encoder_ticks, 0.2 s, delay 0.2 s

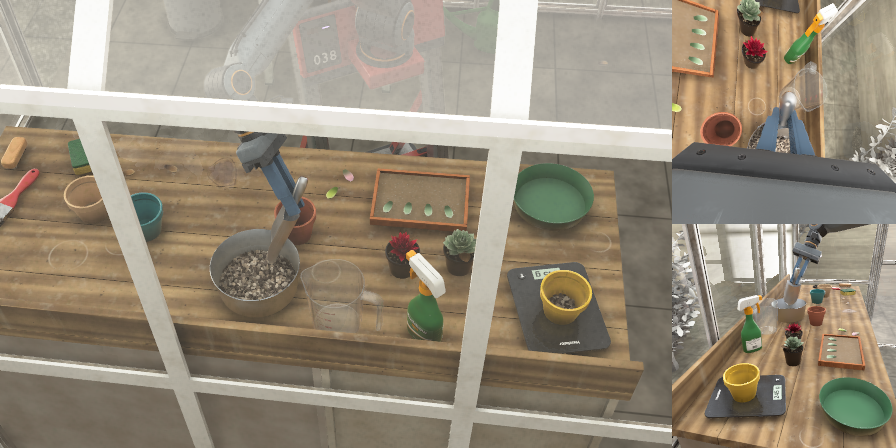R joints 51 31 70 35 71 63, 633 -459 225, 53 22 -82, 75 -58 33, 17. Torso joints 567. Camera 1729 -769 1522, -60 22 -77, 38 92 -4
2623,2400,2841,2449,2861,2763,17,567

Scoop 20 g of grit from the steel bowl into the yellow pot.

2684,2536,2717,2600,2985,2846,0,567
